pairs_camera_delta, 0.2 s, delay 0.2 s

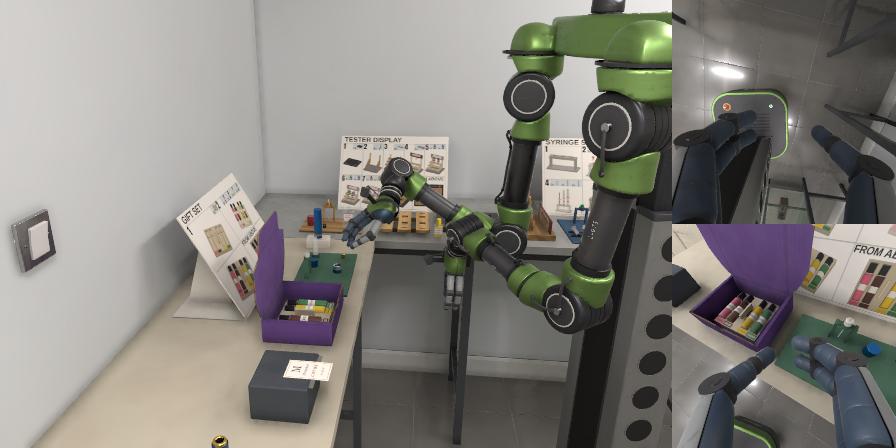R 43 45 1462, -69 72 -7, -41 -30 86, 18, tips 0 -18 146, 12 17 147, -12 17 147. L 312 205 1530, -7 94 34, 4 -33 94, 59, tips 0 39 145, 12 -37 146, -12 -37 146. Base. Camera 1531, -2 -94 -34

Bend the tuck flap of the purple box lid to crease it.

R: position x=+0 y=+16 z=+5 grip=+1 thumb thumb_x=+0 thumb_y=+1 thumb_z=+0 index index_x=+0 index_y=+0 index_z=+0 middle middle_x=+0 middle_y=+0 middle_z=+0 | L: position x=+0 y=+16 z=+6 grip=+1 thumb thumb_x=+0 thumb_y=+0 thumb_z=+0 index index_x=+0 index_y=+0 index_z=+0 middle middle_x=+0 middle_y=+0 middle_z=+0 | base forward=+0 left=+0 turn_left=+0.0
